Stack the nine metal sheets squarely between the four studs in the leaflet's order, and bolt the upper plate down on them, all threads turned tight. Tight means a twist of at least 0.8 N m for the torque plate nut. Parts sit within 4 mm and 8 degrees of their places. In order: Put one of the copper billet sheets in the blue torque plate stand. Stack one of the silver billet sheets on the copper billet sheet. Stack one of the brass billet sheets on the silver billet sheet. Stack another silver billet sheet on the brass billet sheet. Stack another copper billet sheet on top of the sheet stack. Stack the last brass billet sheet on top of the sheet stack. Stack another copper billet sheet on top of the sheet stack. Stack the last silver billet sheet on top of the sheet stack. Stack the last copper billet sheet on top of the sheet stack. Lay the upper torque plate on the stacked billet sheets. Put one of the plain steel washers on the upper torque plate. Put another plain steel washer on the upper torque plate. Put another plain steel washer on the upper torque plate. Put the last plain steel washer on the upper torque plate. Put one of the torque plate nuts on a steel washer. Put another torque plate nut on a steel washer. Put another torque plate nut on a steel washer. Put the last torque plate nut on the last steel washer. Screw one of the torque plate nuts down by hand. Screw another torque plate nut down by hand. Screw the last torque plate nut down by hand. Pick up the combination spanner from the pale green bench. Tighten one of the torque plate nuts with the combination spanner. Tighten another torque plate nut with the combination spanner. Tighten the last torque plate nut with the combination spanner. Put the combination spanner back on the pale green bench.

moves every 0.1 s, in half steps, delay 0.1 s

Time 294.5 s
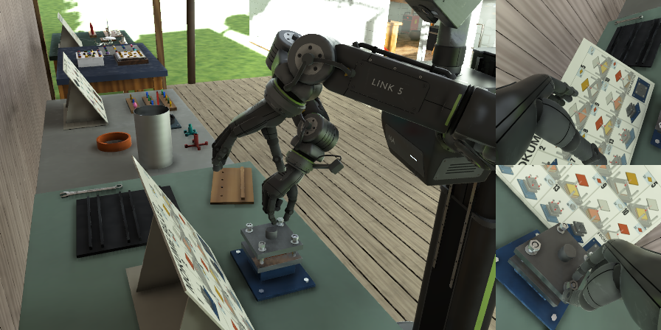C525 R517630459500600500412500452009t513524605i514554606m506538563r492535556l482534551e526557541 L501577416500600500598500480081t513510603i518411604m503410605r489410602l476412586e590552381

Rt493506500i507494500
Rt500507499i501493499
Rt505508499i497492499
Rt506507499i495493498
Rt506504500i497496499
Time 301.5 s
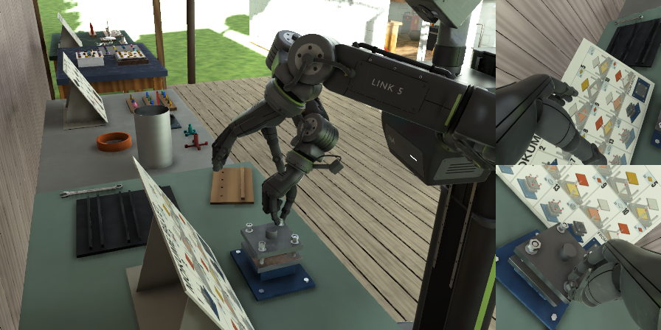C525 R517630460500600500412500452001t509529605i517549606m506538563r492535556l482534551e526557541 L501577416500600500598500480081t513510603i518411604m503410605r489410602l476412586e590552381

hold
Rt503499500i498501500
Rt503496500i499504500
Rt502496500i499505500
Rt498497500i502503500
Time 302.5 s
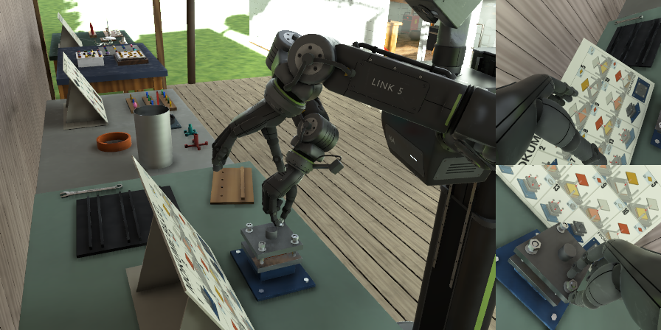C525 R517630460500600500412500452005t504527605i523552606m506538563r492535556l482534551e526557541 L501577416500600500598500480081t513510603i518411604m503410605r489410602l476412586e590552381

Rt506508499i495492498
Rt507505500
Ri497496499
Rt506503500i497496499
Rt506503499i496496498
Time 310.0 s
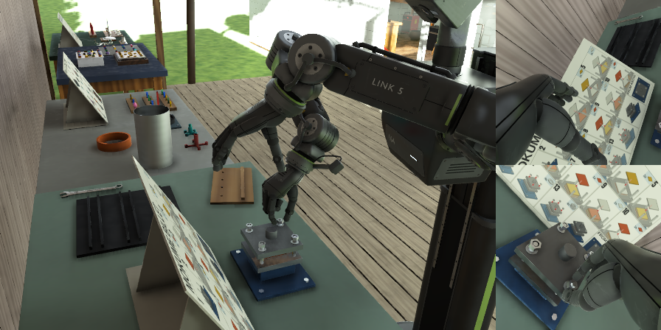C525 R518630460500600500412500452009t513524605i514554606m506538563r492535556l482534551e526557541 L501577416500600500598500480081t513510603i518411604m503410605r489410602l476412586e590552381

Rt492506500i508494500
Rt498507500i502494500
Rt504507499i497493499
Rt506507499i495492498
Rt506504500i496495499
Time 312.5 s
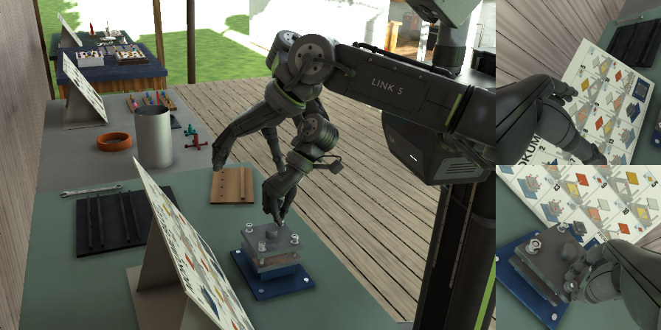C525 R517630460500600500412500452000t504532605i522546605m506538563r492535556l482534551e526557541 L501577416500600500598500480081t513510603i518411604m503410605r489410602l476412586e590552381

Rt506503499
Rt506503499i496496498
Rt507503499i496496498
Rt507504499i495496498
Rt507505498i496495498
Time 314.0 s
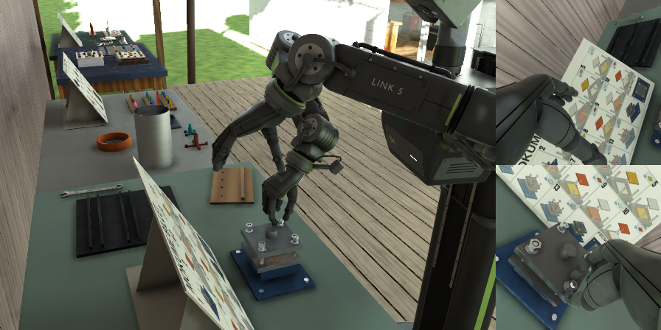C525 R517630460500600500412500452009t509524605i518554606m506538563r492535556l482534551e526557541 L501577416500600500598500480081t513510603i518411604m503410605r489410602l476412586e590552381

Rt500507499i501493499
Rt505508499i496492498
Rt506507500i495493499
Rt506504500i497496499
Rt506503500i497496499
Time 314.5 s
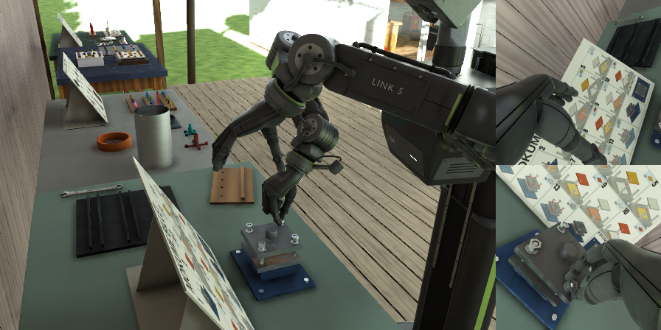C525 R517630460500600500412500452000t504532604i522546605m506538563r492535556l482534551e526557541 L501577416500600500598500480081t513510603i518411604m503410605r489410602l476412586e590552381

Rt506503499i497497498
Rt507503499i496497498
Rt507504498i496496498
Rt508504498i496496498
Ri496495498
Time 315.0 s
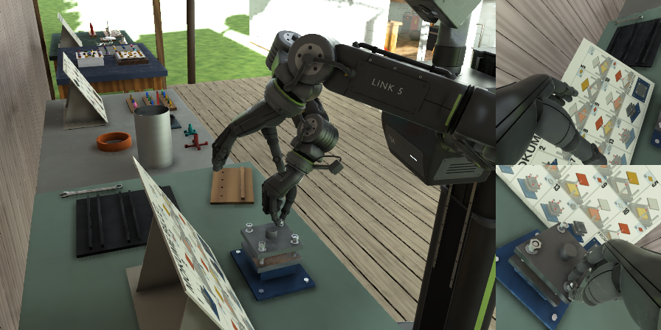C525 R517630460500600500412500452001t508530605i518548606m506538563r492535556l482534551e526557541 L501577416500600500598500480081t513510603i518411604m503410605r489410602l476412586e590552381

Rt507506498
hold
Rt503499500i500502500
Rt502496500i499505500
Rt501496500
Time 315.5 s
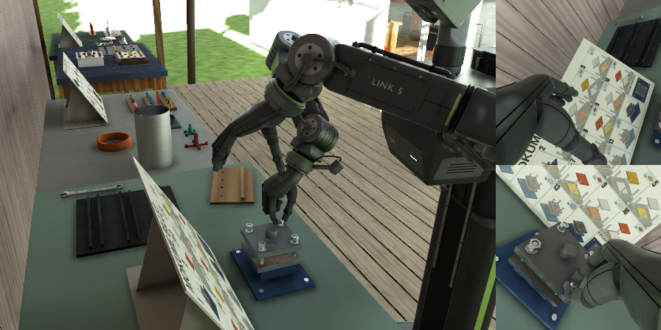C525 R517630460500600500412500452004t514528605i513550606m506538563r492535556l482534551e526557541 L501577416500600500598500480081t513510603i518411604m503410605r489410602l476412586e590552381

Rt496497500i503503500
Rt491501500i508500500
Rt488504500i511496500
Rt491506500i508494500
Rt497507500i503494500
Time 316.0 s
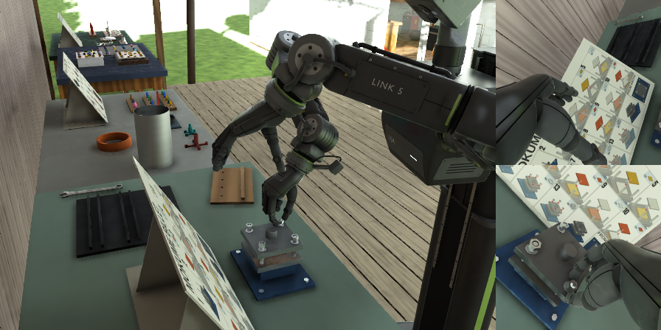C525 R517630460500600500412500452007t506525605i520553606m506538563r492535556l482534551e526557541 L501577416500600500598500480081t513510603i518411604m503410605r489410602l476412586e590552381

Rt503508499i498493499
Rt506508499i496492498
Rt506504500i496495499
Rt506503500
Rt506503499
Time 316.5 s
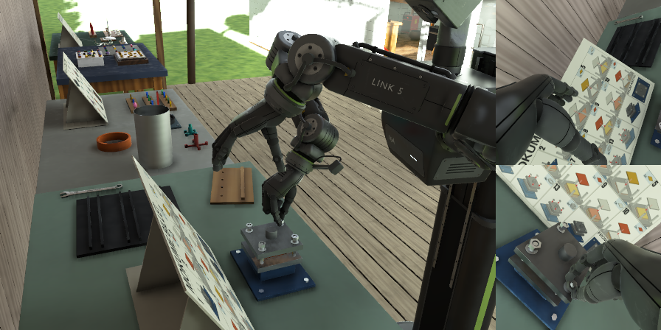C525 R517630460500600500412500452000t505532605i522546606m506538563r492535556l482534551e526557541 L501577416500600500598500480081t513510603i518411604m503410605r489410602l476412586e590552381

Rt507503499i497496498
Ri496496498
Rt507504499i495496498
Rt508505498i496496498
Ri497495498
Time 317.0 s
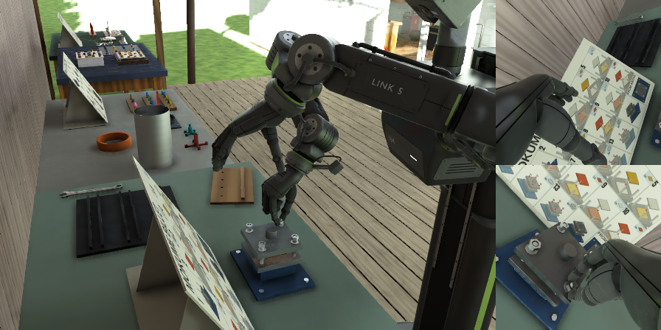C525 R517630460500600500412500452001t508529605i517548606m506538563r492535556l482534551e526557541 L501577416500600500598500480081t513510603i518411604m503410605r489410602l476412586e590552381

Rt507507498
Rt504500500i499501500
Rt503497500i499504500
Rt502496499i499505500
Rt498497500i501503500
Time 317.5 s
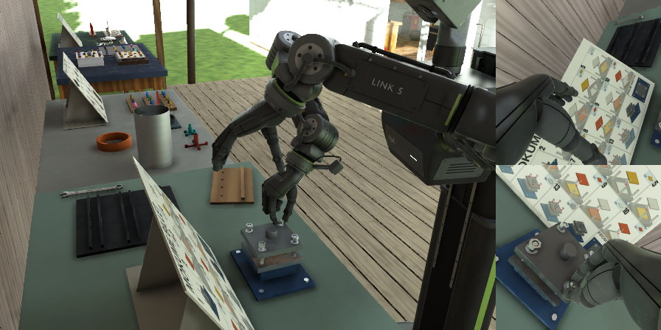C525 R517630460500600500412500452005t514527605i513551606m506538563r492535556l482534551e526557541 L501577416500600500598500480081t513510603i518411604m503410605r489410602l476412586e590552381

Rt493499500i506501500
Rt488503500i510497500
Rt489505500i510495500
Rt494506500i505494500
Rt501507499i500493499
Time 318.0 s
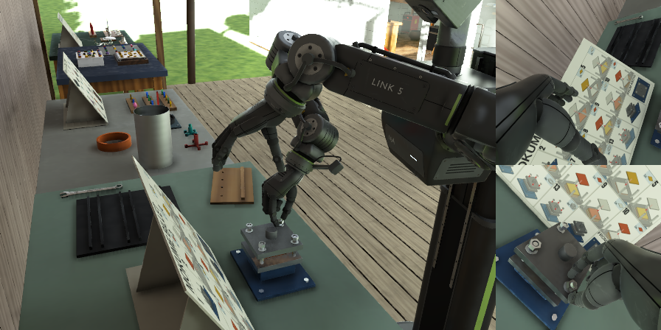C525 R517630460500600500412500452006t504526605i523552606m506538563r492535556l482534551e526557541 L501577416500600500598500480081t513510603i518411604m503410605r489410602l476412586e590552381

Rt505508499i496492498
Rt506507499i495493498
Rt506503500i497496499
Ri497497499
Rt507503499i497497498
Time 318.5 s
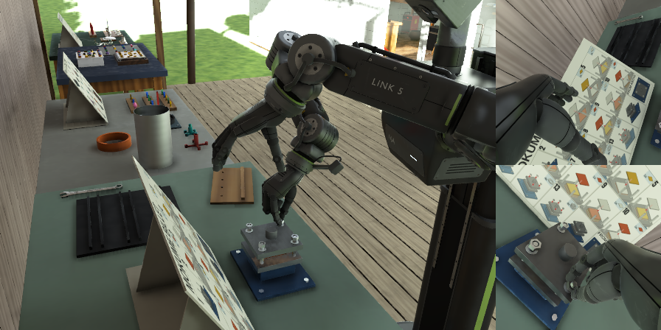C525 R517630460500600500412500452000t505532605i521546606m506538563r492535556l482534551e526557541 L501577416500600500598500480081t513510603i518411604m503410605r489410602l476412586e590552381

Ri496497498
Rt507504498i496496498
Rt508505498i496495498
Ri497495498
Rt507506498
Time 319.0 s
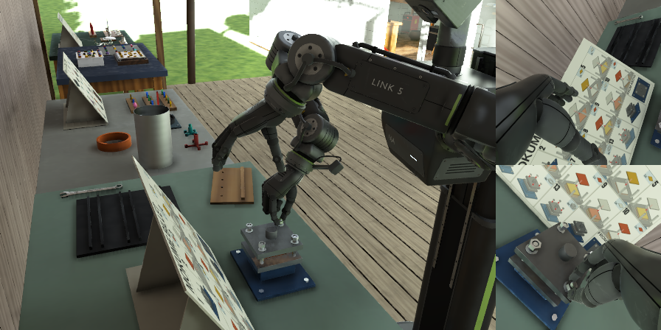C525 R517630460500600500412500452002t509529605i516549606m506538563r492535556l482534551e526557541 L501577416500600500598500480081t513510603i518411604m503410605r489410602l476412586e590552381

hold
Rt503498500i499502500
Rt502496500i498505500
Rt500496500i499505500
Rt495498500i504503500
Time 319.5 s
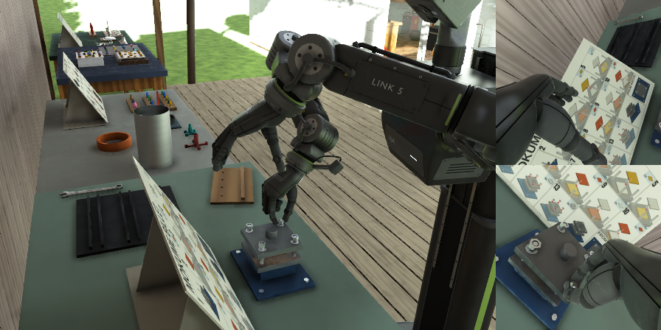C525 R517630460500600500412500452006t514526605i513552606m506538563r492535556l482534551e526557541 L501577416500600500598500480081t513510603i518411604m503410605r489410602l476412586e590552381

Rt490501500i509499500
Rt488505500i511495500
Rt492506500i507494500
Rt498507499i502494499
Rt504508499i497493499
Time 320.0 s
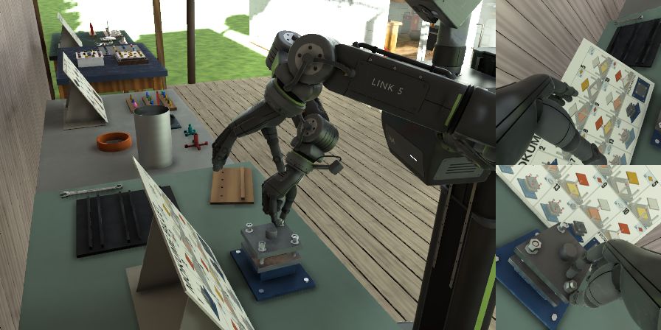C525 R517630460500600500412500452004t502528605i524550606m506538563r492535556l482534551e526557541 L501577416500600500598500480081t513510603i518411604m503410605r489410602l476412586e590552381

Rt506507499i495492498
Rt506504500i496495499
Rt506503500i497496499
Ri497497499
Rt507503499
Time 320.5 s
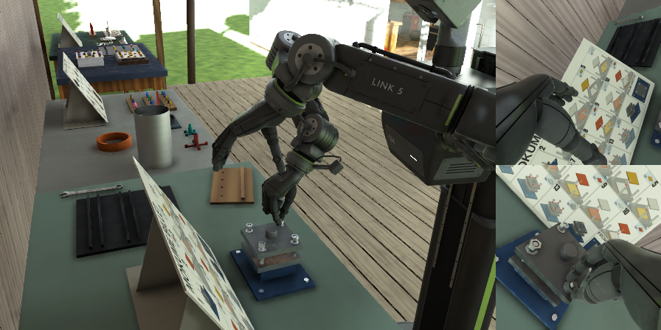C525 R517630460500600500412500452000t505532605i520547606m506538563r492535556l482534551e526557541 L501577416500600500598500480081t513510603i518411604m503410605r489410602l476412586e590552381

Rt507504499i496496498
Rt508504498
Rt508505498i496495498
R503500503t507506498
Rt506507498
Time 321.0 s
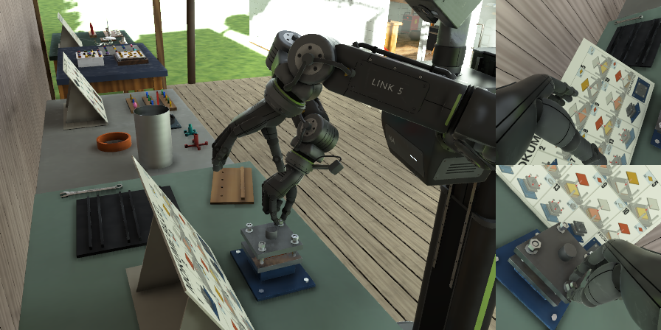C525 R517630460500600500412500452002t510529605i516549606m506538563r492535556l482534551e526557541 L501577416500600500598500480081t513510603i518411604m503410605r489410602l476412586e590552381

Rt504500500i499501500
Rt503496500i499504500
Rt502496500i499504500
Rt497497500i502503500
Rt491500500i507501500
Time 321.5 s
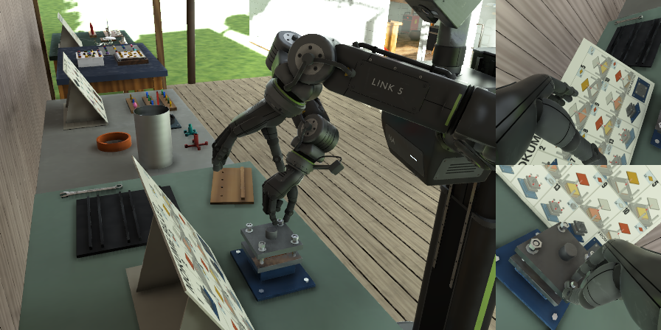C525 R518630460500600500412500452007t515525605i513553606m506538563r492535556l482534551e526557541 L501577416500600500598500480081t513510603i518411604m503410605r489410602l476412586e590552381

Rt488503500i511497500
Rt489505500i510495500
Rt495506499i504494499
Rt502507499i498493498
Rt506508499i495492498
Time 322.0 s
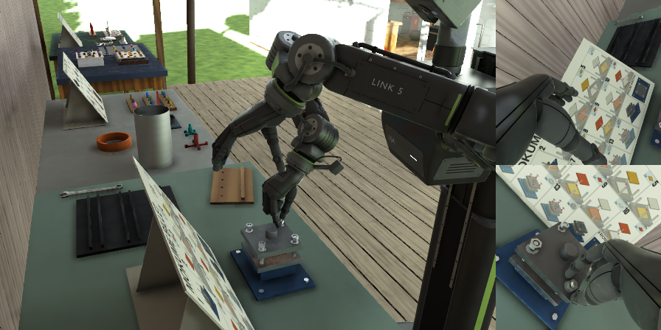C525 R518630460500600500412500452002t502529605i525550606m506538563r492535556l482534551e526557541 L501577416500600500598500480081t513510603i518411604m503410605r489410602l476412586e590552381

Rt507505500
Ri497496499
Rt506503500
Rt507503499i497496499
Ri496496498
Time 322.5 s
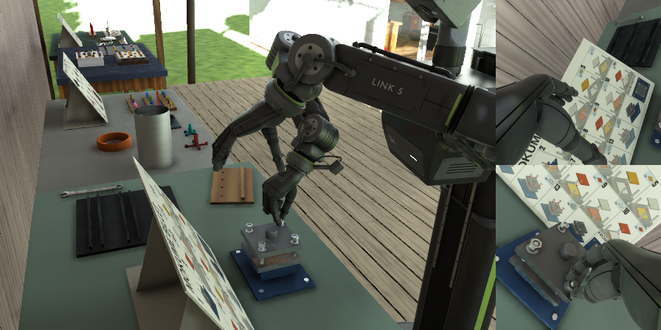C525 R518630460500600500412500452000t505532605i521547606m506538563r492535556l482534551e526557541 L501577416500600500598500480081t513510603i518411604m503410605r489410602l476412586e590552381

Rt507504498i495496498
Rt508504498
Rt507505498i497494498
Rt506506498
Rt503500500i498500500
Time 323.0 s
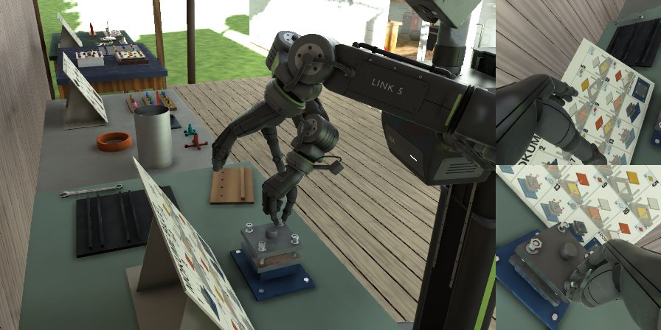C525 R517630460500600500412500452002t511529605i515550606m506538563r492535556l482534551e526557541 L501577416500600500598500480081t513510603i518411604m503410605r489410602l476412586e590552381

Rt503497500i499503500
Rt502496500i499504500
Rt499496500i500503500
Rt494498500i505502500
Rt489502500i510498500
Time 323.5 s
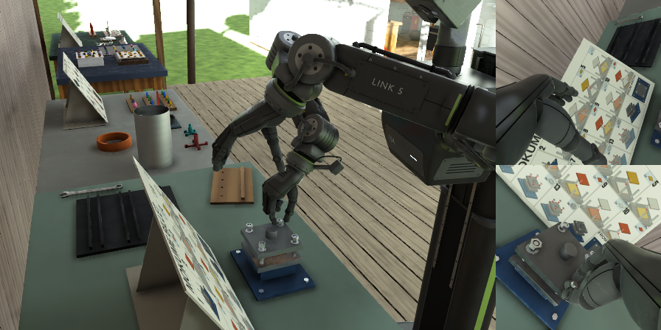C525 R518630460500600500412500452008t515525605i513554606m506538563r492535556l482534551e526557541 L501577416500600500598500480081t513510603i518411604m503410605r489410602l476412586e590552381

Rt488505500i511495500
Rt493506499i507494499
Rt500507500i501494499
Rt505508499i496493498
Rt506507499i495493498
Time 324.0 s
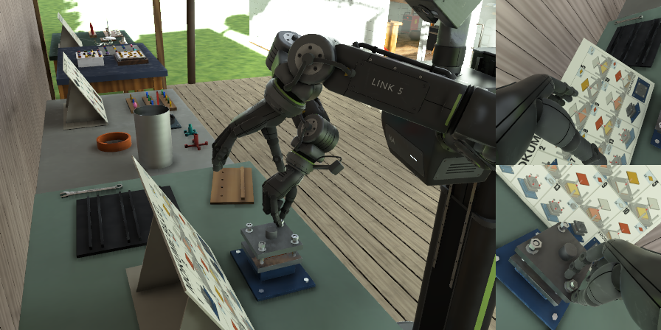C525 R518630460500600500412500452000t502530604i524548605m506538563r492535556l482534551e526557541 L501577416500600500598500480081t513510603i518411604m503410605r489410602l476412586e590552381

Rt506504499i497496499
Ri497496499
Rt506503500
Rt506503499i496496498
Rt507503499i496496498
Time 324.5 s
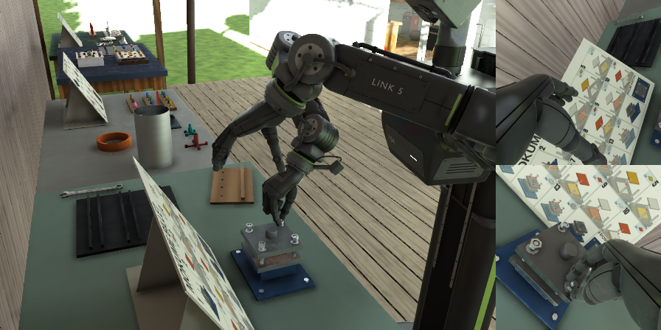C525 R518630460500600500412500452000t506531604i520547606m506538563r492535556l482534551e526557541 L501577416500600500598500480081t513510603i518411604m503410605r489410602l476412586e590552381

Rt508504498i496496498
Rt508505498i496495498
hold
hold
Rt502499500i499501500
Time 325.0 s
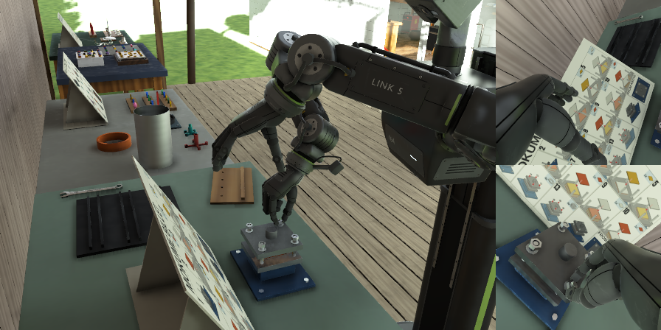C525 R517630460500600500412500452003t512528605i514550606m506538563r492535556l482534551e526557541 L501577416500600500598500480081t513510603i518411604m503410605r489410602l476412586e590552381

Rt502496500i499504500
Rt501496500i499504500
Rt496497500i503503500
R501500502t491500500i508500500
Rt488504500i511496500
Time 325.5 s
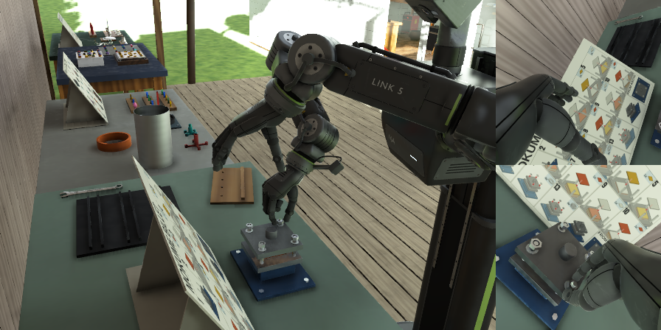C525 R518630460500600500412500452009t514525605i513554606m506538563r492535556l482534551e526557541 L501577416500600500598500480081t513510603i518411604m503410605r489410602l476412586e590552381

Rt491506500i508494500
Rt497507500i503494500
Rt503507500i498493499
Rt506508499i496492498
Rt506504499i496495498
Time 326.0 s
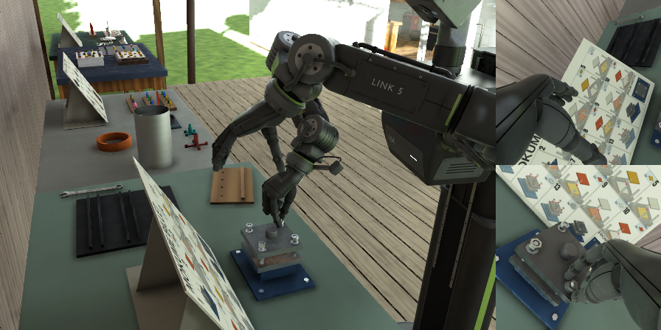C525 R517631460500600500412500452000t503531605i523547606m506538563r492535556l482534551e526558541 L501577416500600500598500480081t513510603i518411604m503410605r489410602l476412586e590552381

Rt506503499
hold
Rt507503499i497497498
Ri496497499
Rt508504498i496496498
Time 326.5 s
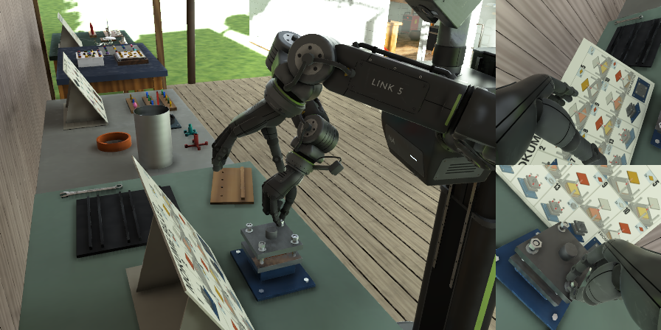C525 R517631460500600500412500452000t506531604i520547605m506538563r492535556l482534551e526558541 L501577416500600500598500480081t513510603i518411604m503410605r489410602l476412586e590552381

Rt508505498i496495498
Ri497494498
Rt506506498
Rt503500500i498501500
Rt503497500i499504500
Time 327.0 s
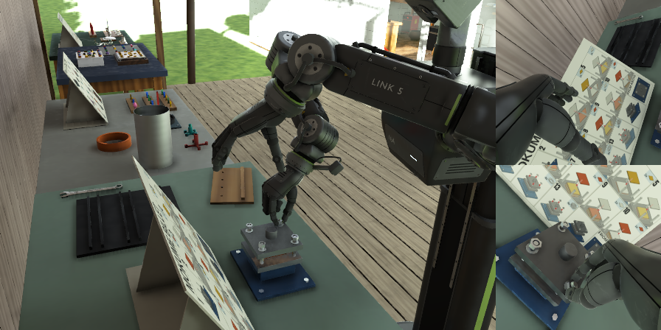C525 R517631460500600500412500452003t512528605i514550606m506538563r492535556l482534551e526558541 L501577416500600500598500480081t513510603i518411604m503410605r489410602l476412586e590552381

Rt502496500i499505500
Rt499497500i501503500
Rt493499500i506501500
Rt488503500i510497500
Rt488505500i510495500
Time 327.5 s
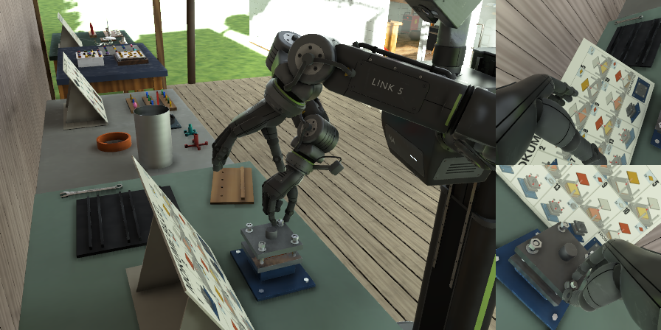C525 R517630460500600500412500452009t512524605i515554606m506538563r492535556l482534551e526558541 L501577416500600500598500480081t513510603i518411604m503410605r489410602l476412586e590552381

Rt494506500i505494500
Rt501507499i500493499
Rt506508499i496492498
Rt506507499i495493498
Rt506503500i497496499
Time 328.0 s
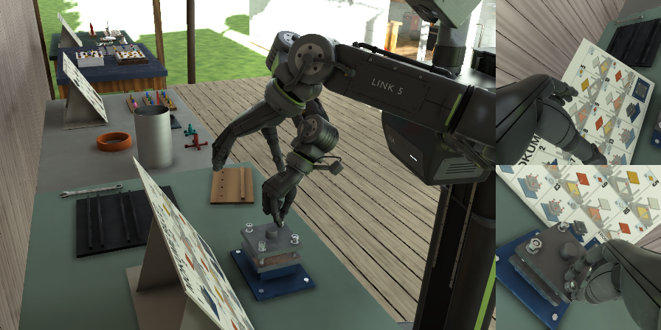C525 R517631460500600500412500452000t504532604i523546605m506538563r492535556l482534551e526558541 L501577416500600500598500480081t513510603i518411604m503410605r489410602l476412586e590552381

Ri497497499
Rt506503499
Rt507503499i497496498
Rt507504499i496496498
Rt507504499i496496498
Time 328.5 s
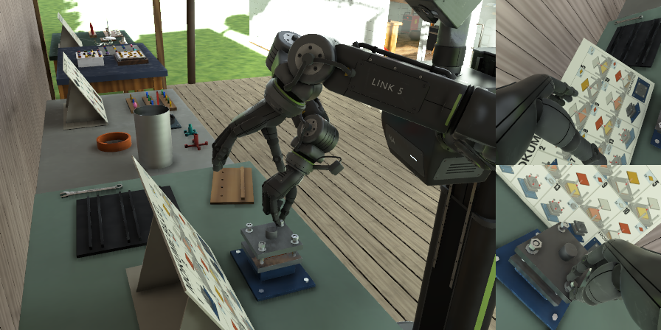C525 R517630460500600500412500452000t506531605i519548606m506538563r492535556l482534551e526558541 L501577416500600500598500480081t513510603i518411604m503410605r489410602l476412586e590552381

Rt507505498i496495498
Rt507506498
hold
Rt503498500i499502500
Rt503495500i499505500
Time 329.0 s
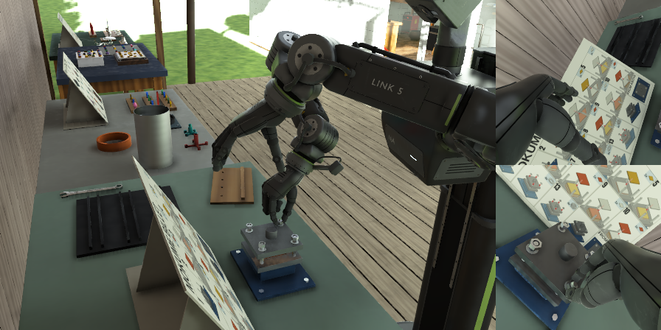C525 R517631460500600500412500452003t511528605i514550606m506538563r492535556l482534551e526558541 L501577416500600500598500480081t513510603i518411604m503410605r489410602l476412586e590552381

Rt501496500i501504500
Rt496498500i505502500
Rt491502500i509499500
Rt489505500i510496500
Rt493506500i507494500
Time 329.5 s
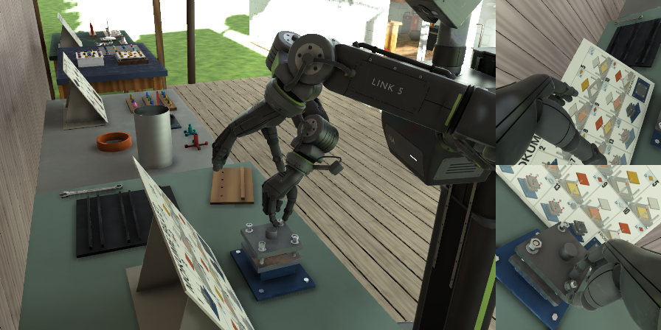C525 R517630460500600500412500452008t507525605i520553606m506538563r492535556l482534551e526558541 L501577416500600500598500480081t513510603i518411604m503410605r489410602l476412586e590552381

Rt498507499i501494499
Rt504507499i496493498
Rt506507499i495492498
Rt506504500i496495499
Rt506504500
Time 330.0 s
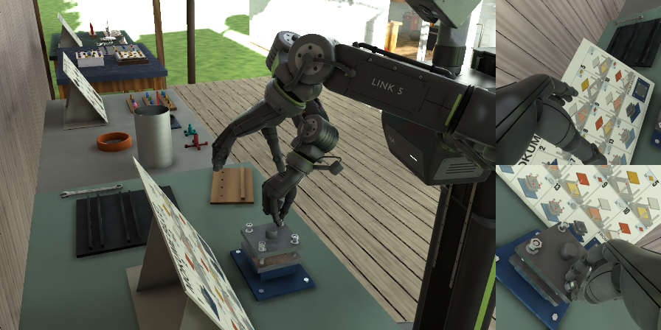C525 R517631460500600500412500452000t504532604i522547606m506538563r492535556l482534551e526558541 L501577416500600500598500480081t513510603i518411604m503410605r489410602l476412586e590552381

hold
Rt506504499i498495498
Ri498495498
Rt506504499
Ri498495498
Rt506504499
hold
Rt501499500i501500500
Rt499497500i503503500
Rt498497500
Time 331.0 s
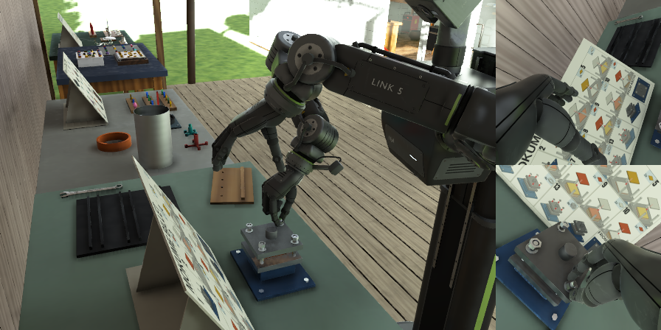C525 R517631460500600500412500452001t506530604i519549606m506538563r492535556l482534551e526558541 L501577416500600500598500480081t513510603i518411604m503410605r489410602l476412586e590552381

Rt498498500i503502500
Rt497500500i502500500
Rt497502500i503498500
Rt497503500
Rt500504500i500496499
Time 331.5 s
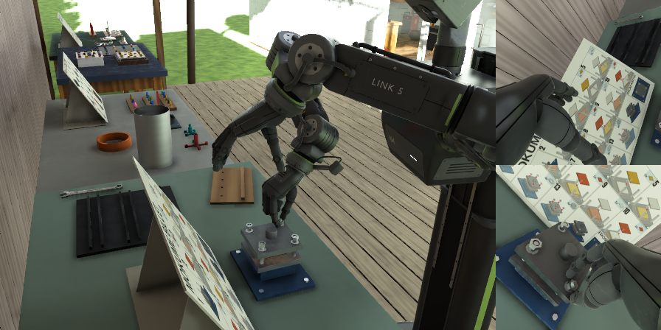C525 R517631460500600500412500452004t502528604i524551606m506538563r492535556l482534551e526558541 L501577416500600500598500480081t513510603i518411604m503410605r489410602l476412586e590552381

Rt504506500i497494499
Rt507507499i495493498
Rt507505500i496495499
hold
Rt506503500
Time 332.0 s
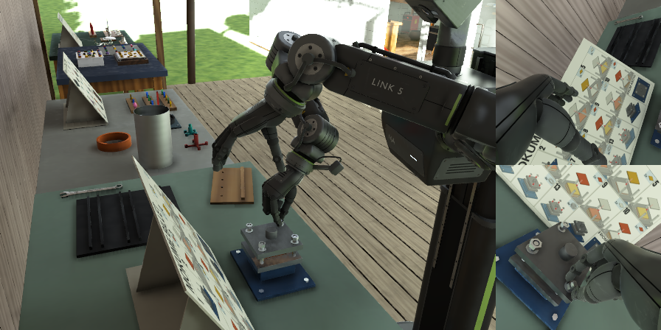C525 R517630460500600500412500452000t504532605i522547606m506538563r492535556l482534551e526558541 L501577416500600500598500480081t513510603i518411604m503410605r489410602l476412586e590552381

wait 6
Rt505506499i498494498
Rt502503499i499497498
Rt499499500i502501500
Rt497497500i503502500
Rt500496500i501504500
Rt504494500i497505500
Rt508494500i492505500
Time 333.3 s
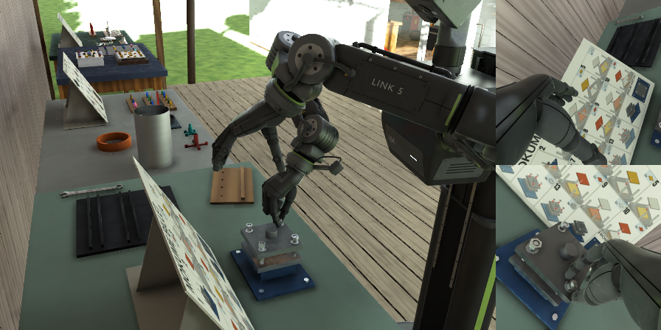C525 R517631460500600500412500452002t503529604i523550606m506538563r492535556l482534551e526558541 L501577416500600500598500480081t513510603i518411604m503410605r489410602l476412586e590552381

Rt509496500i491504500
Rt499501500i501500500
Rt502500500i498501500m500499500
Rt503499500i497501500m500499499r500499499l500499499
Rt504499500i495500500
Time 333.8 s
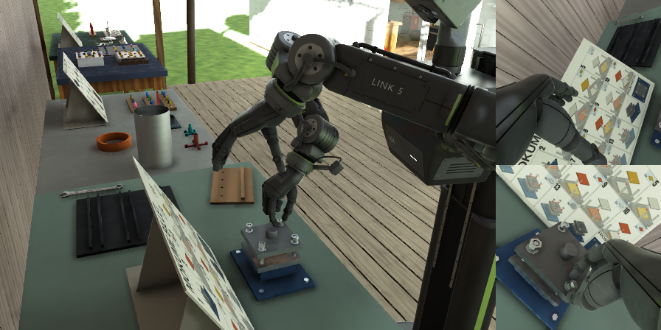C525 R517631460500600500412500452008t509525605i517554606m506537563r492535556l482534551e526558541 L501577416500600500598500480081t513510603i518411604m503410605r489410602l476412586e590552381

R496484500t502496500i497503500e504488498
R485466496500498500500i499503499e505480502
R458458486500494500500e505482502
R427466474500490500500
R414482471498488501500
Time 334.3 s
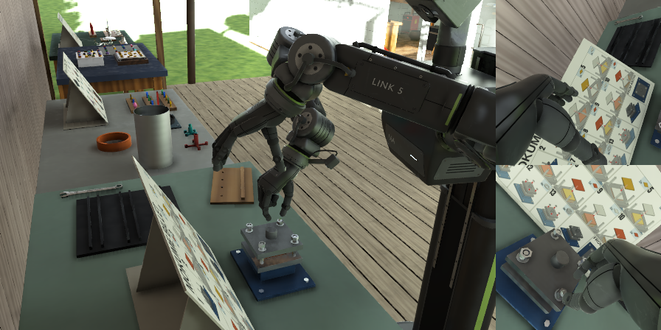C525 R514626458500600501413500450013t512521605i513557605m506537562r492534555l482533550e527555541 L501577416500600500598500480081t513510603i518411604m503410605r489410602l476412586e590552381

R420496475498488501500
R446500483
R472502493
hold
hold
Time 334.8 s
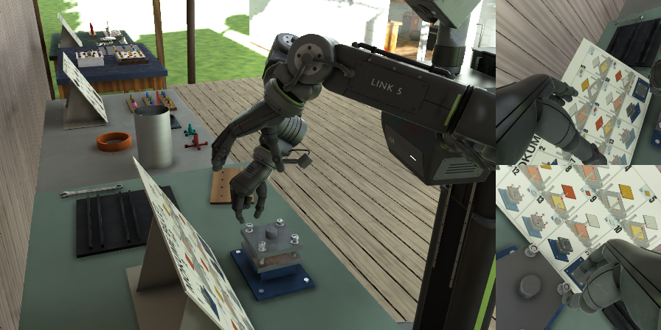C525 R501625453501600500416501445014t512521605i513558605m506537562r492534555l482533550e526559539 L501577416500600500598500480081t513510603i518411604m503410605r489410602l476412586e590552381

hold
hold
R503508501
R503516501
R503524501
R501524502
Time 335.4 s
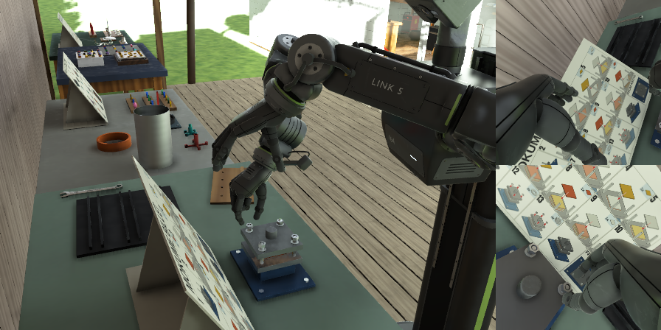C525 R501626453500600500416500445014t512521605i513558605m506537562r492534555l482533550e526559539 L501577416500600500598500480081t513510603i518411604m503410605r489410602l476412586e590552381

R501516502
hold
hold
hold
Rt500504500i500499501
Rt500506500i500497501
